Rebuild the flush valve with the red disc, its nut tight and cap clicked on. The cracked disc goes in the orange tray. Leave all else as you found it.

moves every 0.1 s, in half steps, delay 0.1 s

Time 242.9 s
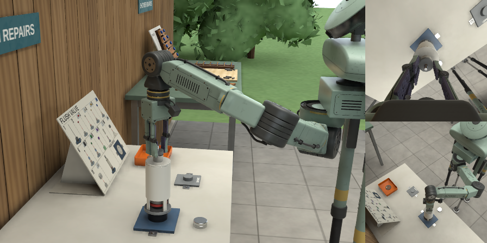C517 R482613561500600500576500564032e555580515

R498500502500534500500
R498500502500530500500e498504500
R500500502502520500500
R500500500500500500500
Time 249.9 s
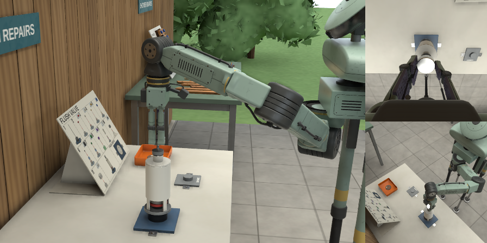C517 R482604561500600500511500599040e557569519

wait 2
R498502500
R498506502
R500508502
R500510500
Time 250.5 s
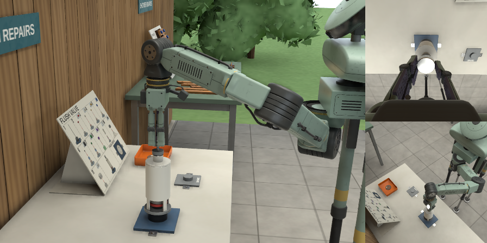C517 R482605562500600500511500599040e557570519

R500510498
R500508500
hold
hold
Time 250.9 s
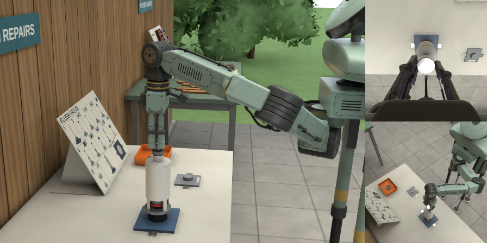C517 R482607562500600500511500599040e557571518

hold
R500502500
R500506500
R500508500
R500508500
R500512500
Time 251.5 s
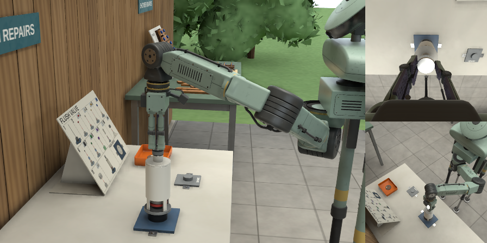C517 R482607562500600500511500599040e557571518

R500514500
R500516500
hold
R498502500500500500500
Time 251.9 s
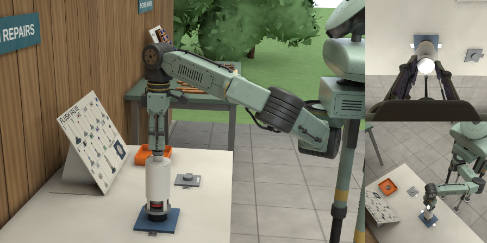C517 R482608562499600500511500599040e557572518

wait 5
R500500500
R500498500
hold
hold
R500498500500500498526
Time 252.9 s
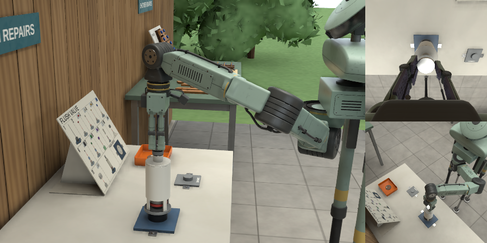C517 R482608561500600500511500599040e557572518

R500500500
hold
hold
hold
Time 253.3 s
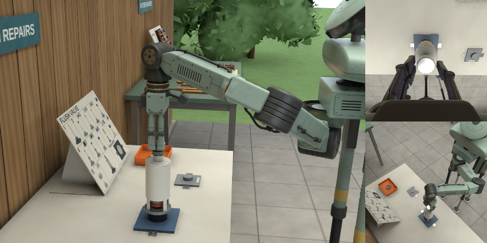C517 R482608562501600500511500599054e557572518

hold
hold
hold
R512486499
R526468501500500500524
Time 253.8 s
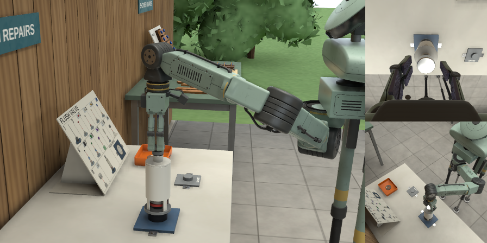C517 R482608561501600500511500599066e557572518

R543452507
R558442514e538468496
R571442524e533478492
R576448532500500500500e521496490
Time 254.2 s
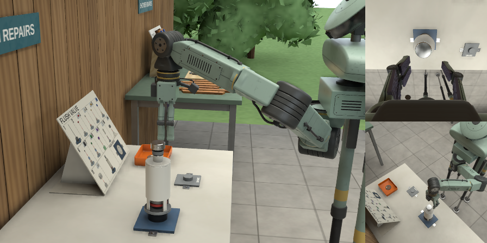C517 R491598563500600500511500599077e563567517

R573460538e513502491
R566474537e509500495
R550494531
R530510521
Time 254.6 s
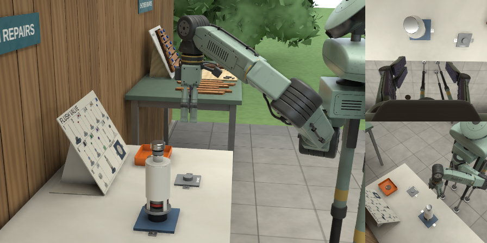C517 R507589571499600499511501599090e567566515

R513512511
hold
hold
hold
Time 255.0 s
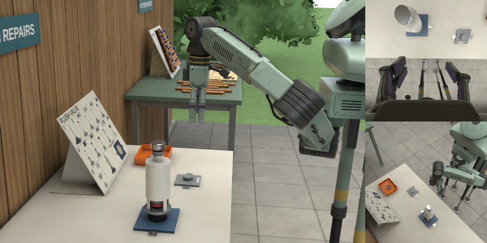C517 R511591573500600500511500599090e568567514

hold
hold
hold
hold
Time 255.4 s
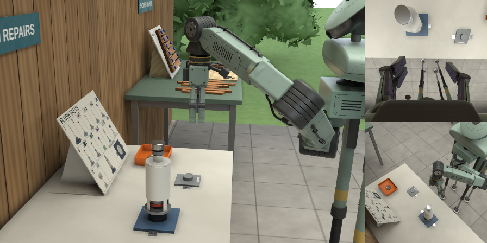C517 R511591573500600500511500599090e568567514

hold
hold
hold
hold
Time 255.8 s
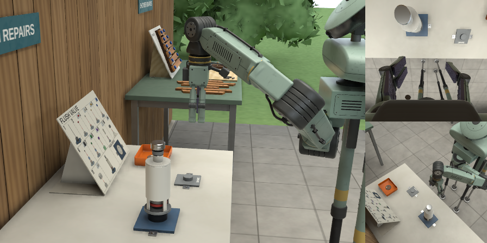C517 R511591573500600500511500599090e568567514

done
